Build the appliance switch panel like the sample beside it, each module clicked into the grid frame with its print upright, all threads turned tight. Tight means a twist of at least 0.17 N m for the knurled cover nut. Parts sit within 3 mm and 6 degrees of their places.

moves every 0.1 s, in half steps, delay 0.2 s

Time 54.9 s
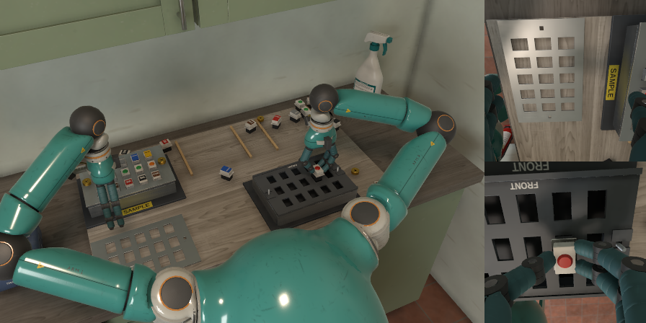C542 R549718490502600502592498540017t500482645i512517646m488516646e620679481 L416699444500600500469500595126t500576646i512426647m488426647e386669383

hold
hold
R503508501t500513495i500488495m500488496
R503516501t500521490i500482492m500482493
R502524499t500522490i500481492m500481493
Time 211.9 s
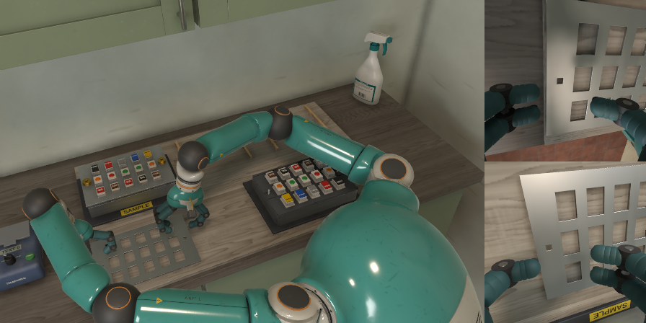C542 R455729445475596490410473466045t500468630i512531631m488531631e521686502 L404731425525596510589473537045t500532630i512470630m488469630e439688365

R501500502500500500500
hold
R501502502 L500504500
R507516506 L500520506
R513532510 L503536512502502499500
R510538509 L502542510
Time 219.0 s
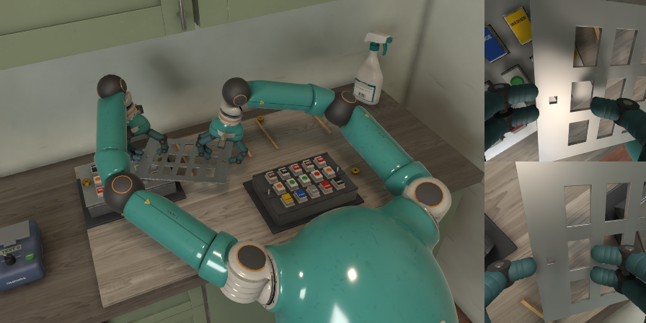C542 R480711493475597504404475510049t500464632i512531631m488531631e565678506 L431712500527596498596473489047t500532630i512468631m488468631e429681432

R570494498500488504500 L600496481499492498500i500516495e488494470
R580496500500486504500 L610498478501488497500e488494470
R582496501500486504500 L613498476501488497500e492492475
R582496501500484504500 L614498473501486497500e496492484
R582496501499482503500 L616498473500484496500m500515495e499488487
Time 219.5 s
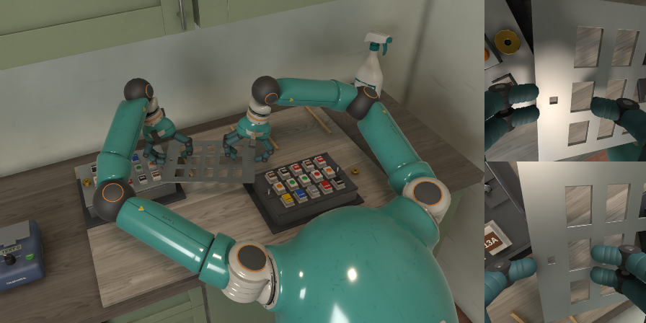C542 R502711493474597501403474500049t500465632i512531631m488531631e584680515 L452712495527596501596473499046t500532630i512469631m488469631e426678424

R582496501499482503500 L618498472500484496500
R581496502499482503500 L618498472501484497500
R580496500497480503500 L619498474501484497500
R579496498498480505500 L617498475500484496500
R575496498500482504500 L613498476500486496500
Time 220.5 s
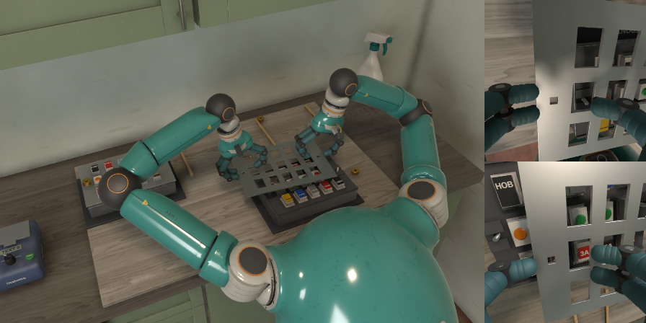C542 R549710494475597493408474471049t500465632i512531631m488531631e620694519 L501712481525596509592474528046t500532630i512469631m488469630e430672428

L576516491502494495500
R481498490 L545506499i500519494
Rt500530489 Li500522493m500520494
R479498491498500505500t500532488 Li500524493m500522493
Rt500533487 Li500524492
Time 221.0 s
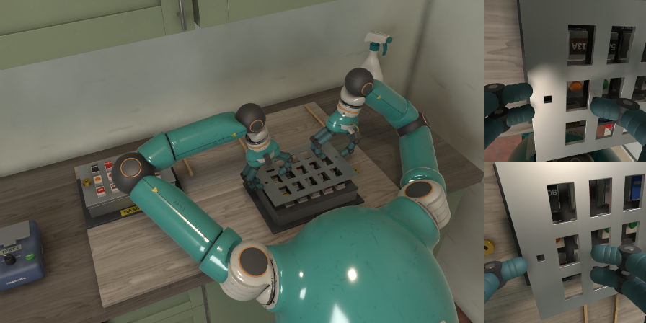C542 R557712495477597492409475467059t500454634i512531631m488531631e622706519 L516716477524597510590474535051t500532630i512463631m488464632e437668435

Rt500533486 Li500525491m500523492
Li500526491m500524492
R485504489497500508500 L529504508504500494500i500527490m500524491
Rt500533486 L538518508504498494500i500527490m500525491
R483502490t500534486 L536516509504500494500i500528490
L530504510i500528490m500526491
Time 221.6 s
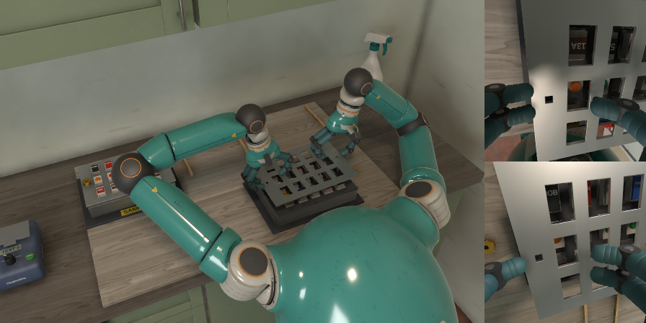C542 R558712495477597492409476466060t500454634i512531631m488531631e622706519 L516717477525596511589473536050t500532630i512464631m488465631e437668436

Li500529489m500526490
L525492509m500526490
Li500529488
Lm500526489
hold
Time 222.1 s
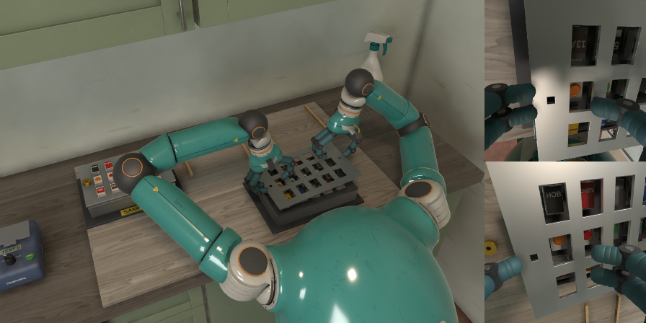C542 R558712495478597492409476466064t500449635i512531631m488531631e622706519 L518720477525596511589473536048t500532630i512466631m488467631e437669437

Rt500539486 Li500528488
hold
hold
Rt500540486
hold
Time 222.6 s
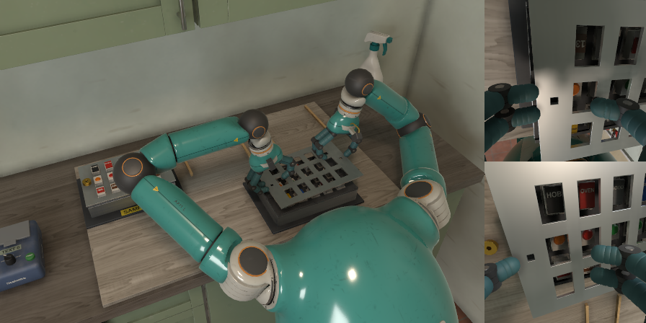C542 R558712495478597493409477466067t500447635i512531631m488531631e622706519 L518719477525596511589473536045t500532630i512469630m488470630e437669437

Lm500522491
R478500489497504510500 L523494510
R479502491496508510500t500541486 Li500525490m500521492
R481504495496512510500e514498497 Li500524490
R483504494496512512500e521492494 Lm500520493
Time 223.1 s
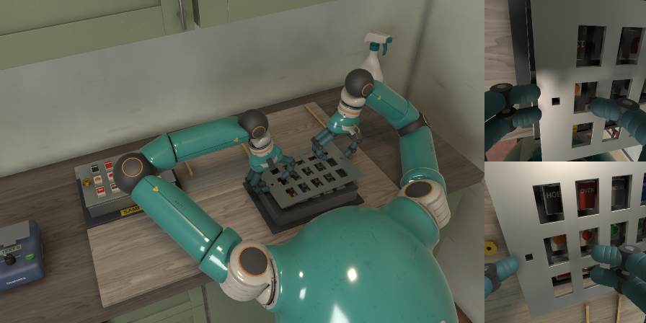C542 R558712495478597493408477467068t500446636i512531631m488531631e623706519 L518719477525596511589472536044t500532630i512470629m488471629e437670437

R483504494496512512500t500540487e526494494 Li500523491
R483504496496514510500e521492494 Lm500519493
R483504496496514510500e523490493
R483504496496514510500t500539488e523492493 Li500522492m500518494
R483504496496514510500e517492493 Li500521492
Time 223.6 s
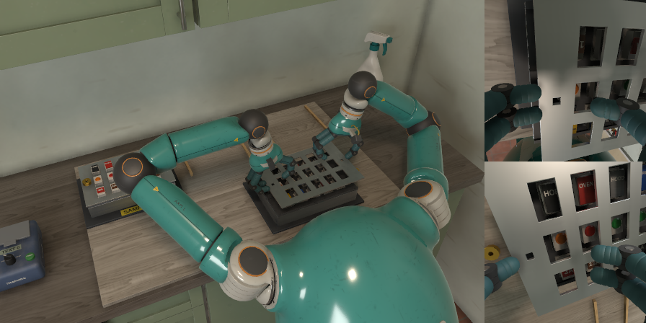C542 R559714496475597495406475476067t500447636i512531631m488531631e629704517 L518719477525596511589472536043t500532630i512471629m488471629e437669437

R483502496497514510500t500538488e509496496 Lm500517495
R485500495497510510500 Li500520493m500516495
R483498494497506510500t500538489 Li500519493
Lm500515495
R482498492t500537490 Li500518494m500514496
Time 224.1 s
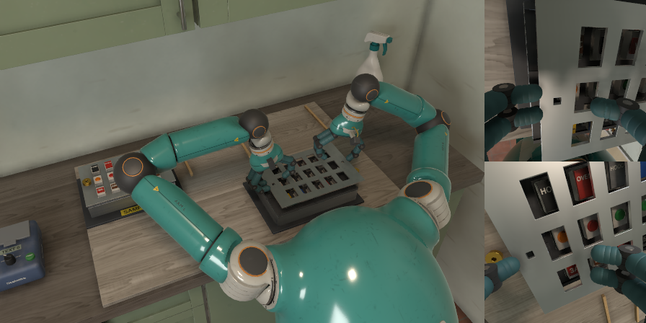C542 R560715496473596497405473485066t500447636i512531631m488531631e634702515 L518719477526596512589472536043t500532630i512472630m488472630e437669437

hold
Li500517494m500513496
Rt500536490 L517496506
L515496505i500517494m500513496
Rt500535491 L512496504i500517494m500513496
Rt500534491 L512496504i500516494m500512496
L512498504
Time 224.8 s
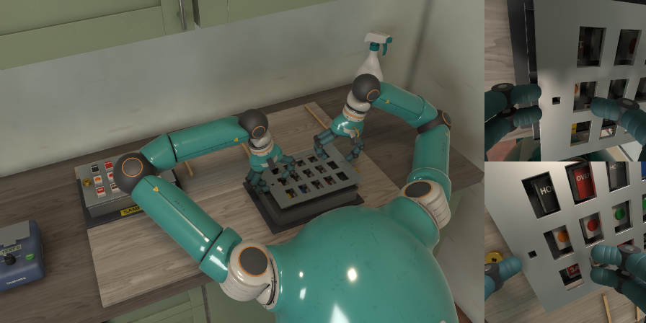C542 R560715496473596497405472485064t500450636i512531631m488531631e634702515 L518719477526596512589472536044t500532630i512471630m488471630e436670436

Rt500532491
Li500516495m500511497
Rt500530492 Li500515495
hold
Lm500511497
R484504493 L514498507
R485512495494504507500 L507504508499502498500
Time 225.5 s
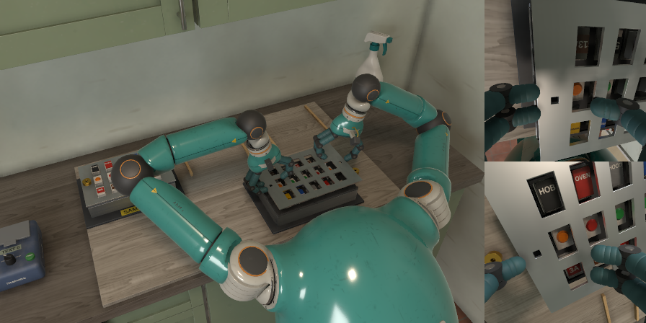C542 R560715496472596497405472486061t500453636i512531631m488531631e634702515 L517719476526596512589472536045t500532630i512469630m488469630e436670436

R485512495 L507508506
Li500515495
R487500494t500527491 L513498506501502497500m500511497
L515496505
hold
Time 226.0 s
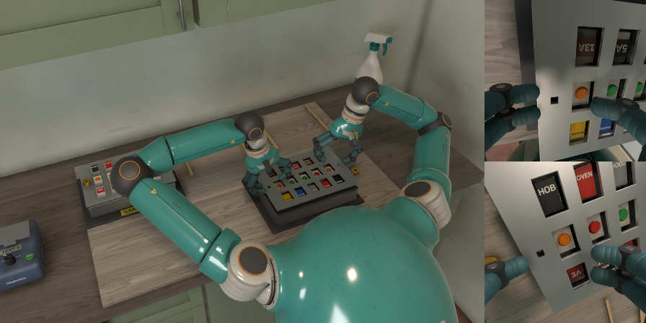C542 R559717496472596495405471487058t500456636i512531631m488531631e635704515 L516721477526596510589472536045t500532630i512469630m488469630e435671436

R487498494498504505500
L516500507500502496500
R487502494t500526492 L517502506
R487506494498502505500 L517504506i500515495m500511497
R487508494 L517508506
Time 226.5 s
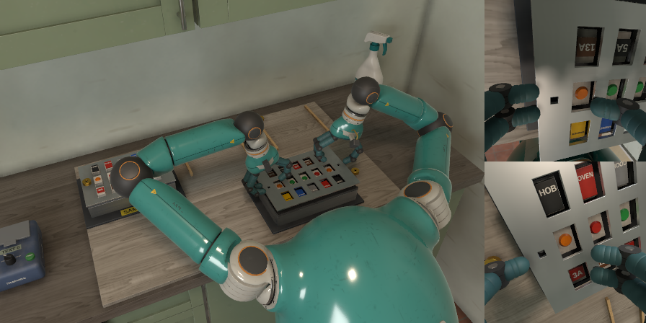C542 R560718496472596495405472488057t500457635i512531631m488531631e636704515 L516721476526596509589472536046t500532630i512469630m488469630e435671436

R485510495 L516510507m500511497
R485506495498502505500 L516506507
R485502495t500527491 Lm500511497
L517498504
hold
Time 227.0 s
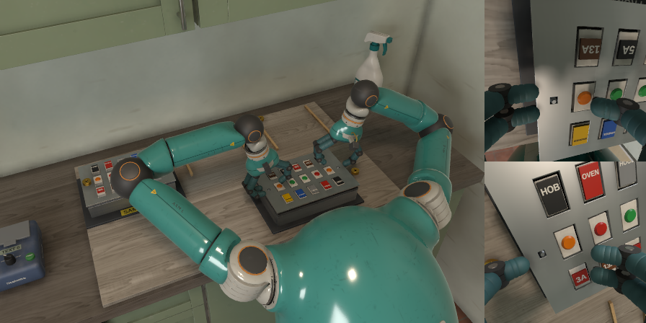C542 R560720496472596494405472488057t500457635i512531631m488531631e636705515 L516724477526596509589472536046t500532630i512469630m488469630e435673436

hold
hold
R484502493 L516502507
R484508493 L516506507
R484510493t500527491 L516506507
R485506495 L515504505
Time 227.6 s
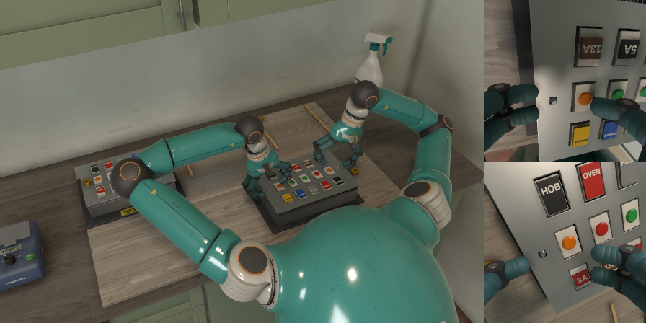C542 R560721496472596494405472488057t500457635i512531631m488531631e637705515 L516725477526596509589472536046t500532630i512468630m488468630e435673436

R492502497 L512502504
R497502499 L510502503
R503502501t500525491 L507502501i500516495
R504500505t500523491 L503500501m500511497
R507496506 L497498499
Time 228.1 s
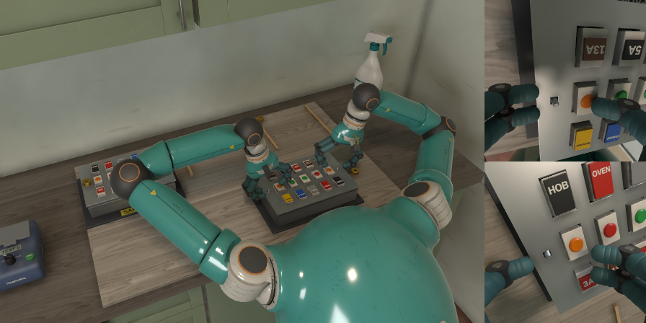C542 R561723497472596494405471488051t500463634i512531631m488531631e639707514 L516725476527596510589471536046t500533630i512469630m488469630e434673436

R509488507 L492494497
R506476504 L492480497i500510497m500505499
R507466501t500493501 L495464498i500506498m500501500
R507460501t500486503 L499452498i500502499m500495502e504476490
R503462501t500486503 L499448498i500498500m500492502e507474491
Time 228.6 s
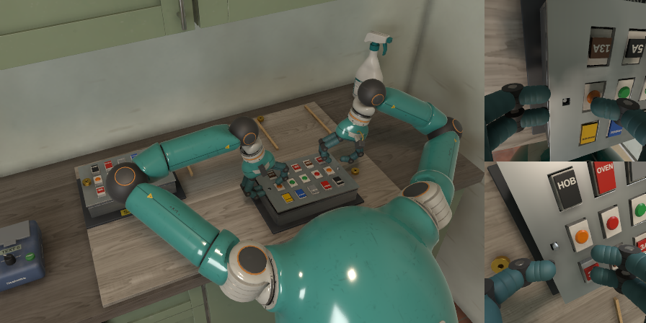C542 R564718498470595494405470489032t500482626i512531631m488531631e642705512 L514721475528596510589470535035t500532630i512480628m488478628e433673433

R501466502 L497450499i500496501m500492502e506478493
R500472500 L497458499i500491502e505484496
R500482500 L500474500i500491503e504490499
Li500492502
hold
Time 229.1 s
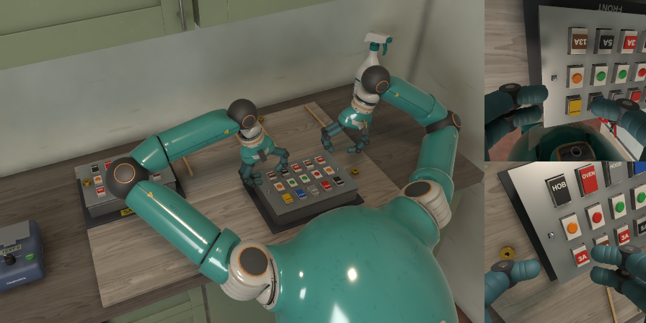C542 R565710498470595494405470489045t500468629i512531631m488531631e640700513 L513710475528596510589470535043t500532630i512474629m488470630e434668431

hold
B500500497
B500500489
B500500477
B500500465
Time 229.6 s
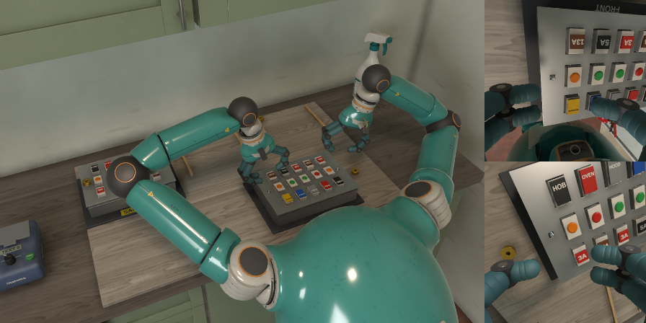C542 R565710498470595494405470490046t500468629i512531631m488531631e640700513 L514710476528596510589471535045t500532630i512469630m488470630e435667432

B500500454
B500501444
B501501436
B501501430
L500500500 B501500426
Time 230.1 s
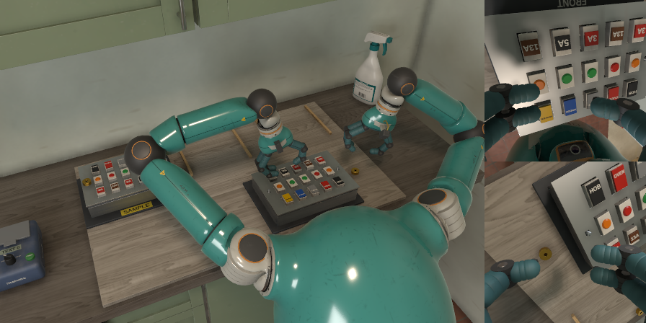C542 R584710495469595500405470508046t500468629i512531631m488531631e661700495 L530710483529596504594471517045t500532630i512469630m488470630e444667456

B500500424
R502500499 B500500423
B500501426
B500501430
B501501436
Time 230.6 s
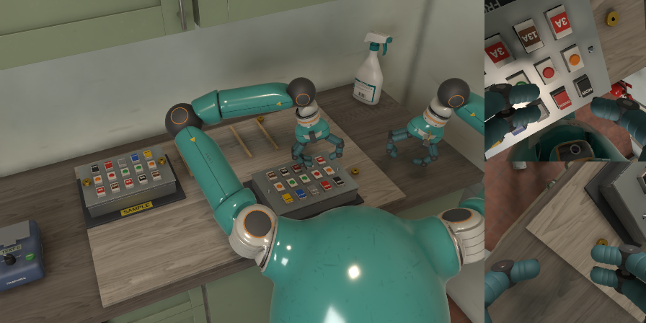C542 R611710484471595509411469535046t500468629i512531631m488531631e685700462 L555710488529596496595471489045t500532630i512469630m488470630e465667486

B501500444
B500500453
B500500463
B500500475
B500500487
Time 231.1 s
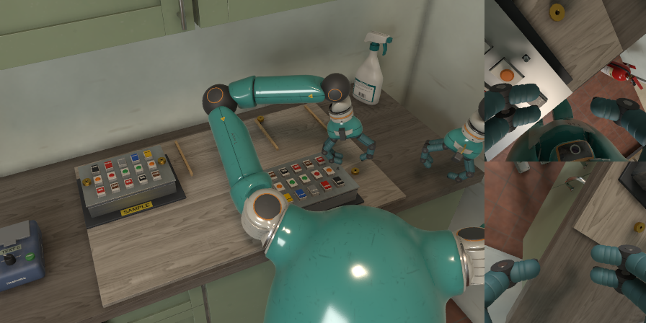C542 R628710472473595515420469552046t500468629i512531631m488531631e695700436 L574710487527596490591471471045t500532630i512469630m488470630e485667504

hold
hold
hold
hold
R497500503 L499500503
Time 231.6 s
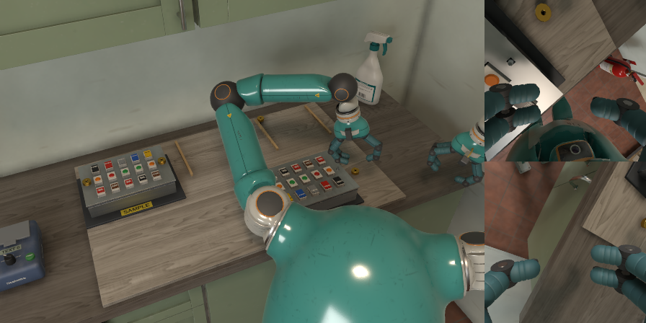C542 R629710471473595515421470553046t500468629i512531631m488531631e696700433 L575710487527596490590471469045t500532630i512469630m488470630e487667505

R484500513 L489500515500498500500
R465498527499502498500t500506501i500496500m500496500 L477500533498494501500t500498500i500504500m500504500
R442498543497506497500i500495500m500495500e461474565 L464500555495478504500t500497500i500505500m500505500
R425498556493510494500t500506500i500495500m500495500e450456574 L453500571490462508500t500495500i500505500m500505500
R418496563493512492500t500500499i500499500m500499500e438444577 L448500579488450509500t500498500i500501500m500500501
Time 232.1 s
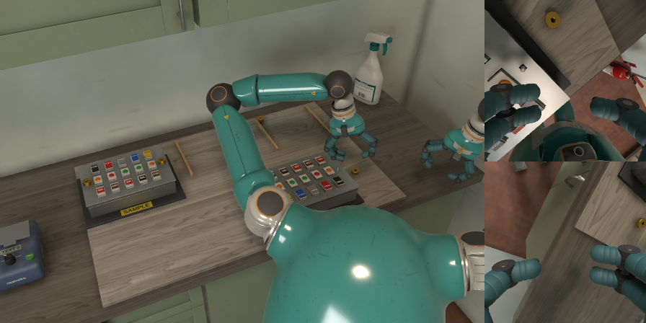C542 R622710476475596514422471555039t500472630i512528631m488528631e691698442 L571710494527596490593471476041t500530630i512472630m488472630e482669504

R412496565493514492500t500501499i500498499m500498499e428446578 L443500583487442512500t500496499i500501500m500501500
R410496566493516492500i500498500m500498500e419446571 L444500585487436512500t500498500i500502500m500502500e482506492
R410496566492516490500i500498499m500498499e409452569 L444500585487432512500t500499499m500503499e476500488
R412496565492516490500t500504499i500495499m500495499e405452558 L444502585487428512500t500496498i500505498m500506498e480496489
R414502565492518490500t500501500i500499500m500499500e403454548 L444502585488426513500t500499500i500501500m500501500
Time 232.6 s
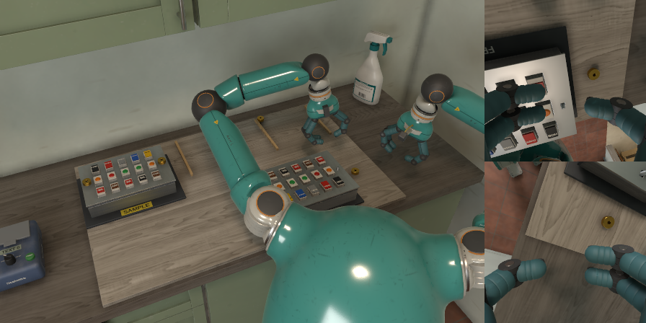C542 R599709494485598509428483567033t500474629i512525630m488525630e670683463 L556710516522597491593482532034t500526629i512475630m488475631e473671501

R422522559494518490500t500504499i500497499m500497499e408480544 L445500583490424513500t500496499i500503499m500503499
R436548549494516491500t500499501i500501501m500501501e422504538 L446498584490422513500t500501501i500499501m500498501
R461572531495512493500 L446500584490420513500t500501501
R486584512495510493500 L446502584492420512500
R499572503496508495500 L447502584494420511500
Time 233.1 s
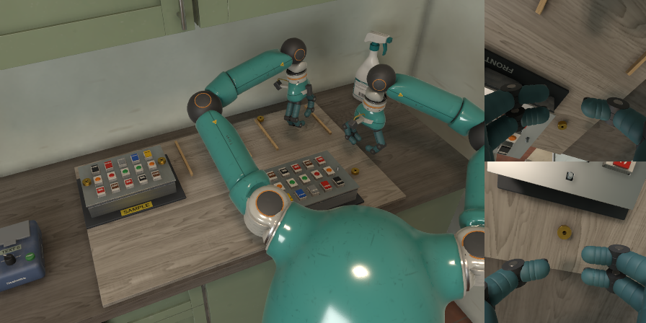C542 R581716507494600503437494577029t500477629i512523630m488523630e650678472 L541710537516598493555497584029t500524629i512477630m488478630e472671500

R500548500499506498500 L446500584494420511500
R499524498 L445500583496422510500
L446502584496424510500
L446502584497426510500
L447508584499428509500
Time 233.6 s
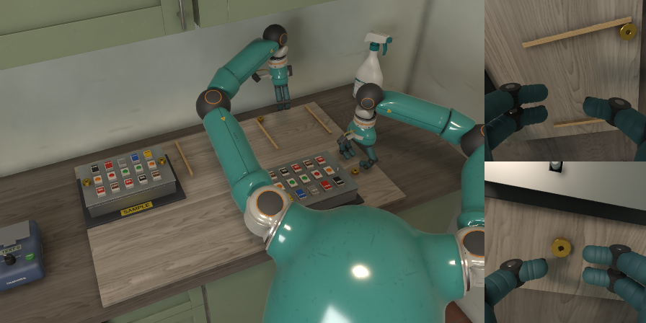C542 R580730508497600501441497581031t500475629i512523631m488523631e648686475 L524711563509600497475506597031t500525629i512477630m488476630e480672504

L457532569499432507500
L468558554500436506500
L482576531502444506500e499522509
L496578510502454506500e479522502
L501562502501468504500e481518501
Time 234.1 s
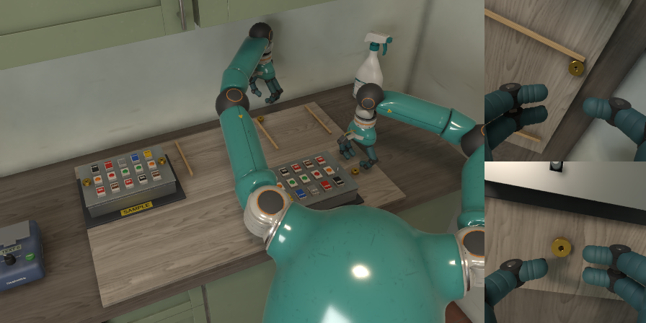C542 R580730508497600501441497581031t500475629i512523631m488523631e648686475 L514722579504600499423503564031t500525629i512477630m488476630e489677510

L503542501501480502500
L502524499500490500500
L500508500500496500500
L500500500
hold
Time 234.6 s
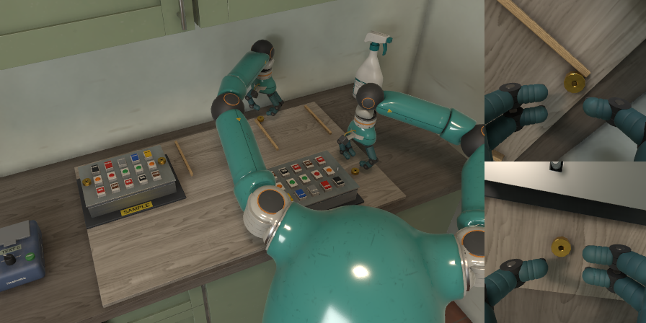C542 R580729508497600501441497581031t500475629i512523631m488523631e648686475 L514732580502600500413502549031t500525629i512477630m488476630e487680510

R500504500 L499502498
R501522497499500498500 L488514498
R502542495499500496500 L479528496501500502500
R502548495499500496500 L483536496
R501542497 L490532497501500502500
R499524498 L497520499
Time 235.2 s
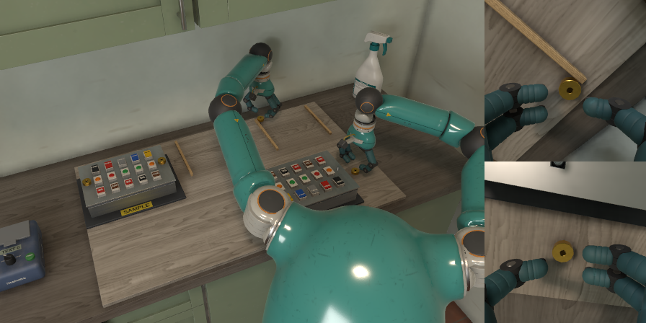C542 R581735507499600501441499581031t500475629i512523631m488523631e648690476 L511736579501600500413501549031t500525629i512477630m488476630e483681509

R500508500
hold
R500500500499500498500t500505500i500496500m500496500 Lt500495500i500504500m500504500
Ri500495500m500495500 Lt500494500i500505500m500505500
Rt500505500i500495500m500495500 Lm500505500
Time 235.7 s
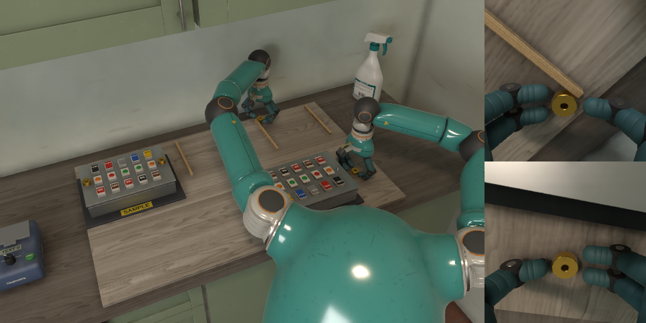C542 R581740507499600500441499581031t500476629i512523631m488523631e648691476 L510740579500600500413500549031t500525629i512477630m488476630e482682509

Rt500503500i500495500m500495500 Lt500497500i500505500m500505500
Rt500502500i500495500m500495500 Lt500503500i500505500m500505500
Rt500502500 Lt500502500i500499500m500500499
Rt500499499i500499499m500499499 Lt500499498i500500499m500501499
Rt500501498i500499499m500498498 Lt500494497i500503498m500504498
